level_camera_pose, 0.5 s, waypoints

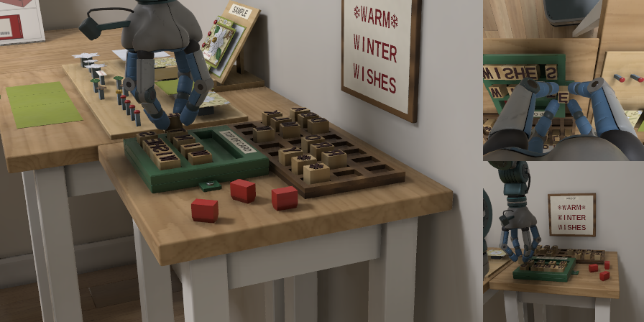R -112 281 1038, 5 100 2, 42 -4 90, 30, tips 0 -24 158, 24 0 157, 0 24 158, -25 0 158. Base. Camera 337, -1 33 94, 100 4 0
R472570509505600502542496590030t500500500i500500500m500500500r500500500 B500500500

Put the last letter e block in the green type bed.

R473570508505600502541496591028t500501500i499500500m500499499r502500499
